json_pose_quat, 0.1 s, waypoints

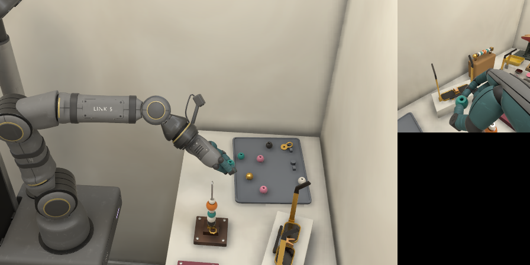R 504 -20 1010, 64 30 -70, 42 -91 0, 8, tips 15 24 91, 15 52 92, 6 38 52. Base. Camera 489 -868 1824, -6 76 -65, 100 7 0
{"arm": {"position": [0.504, -0.020, 1.010], "rotation": [0.083, -0.901, -0.201, -0.375], "gripper": 0.008, "thumb": [0.015, 0.024, 0.091], "index": [0.015, 0.052, 0.092], "middle": [0.006, 0.038, 0.052]}, "base": [0.000, 0.000, 0.000]}

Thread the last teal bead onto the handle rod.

{"arm": {"position": [0.471, -0.058, 1.022], "rotation": [0.074, -0.907, -0.179, -0.374], "gripper": 0.000, "thumb": [0.015, 0.029, 0.089], "index": [0.016, 0.046, 0.089], "middle": [0.006, 0.037, 0.053]}, "base": [0.000, 0.000, -0.001]}
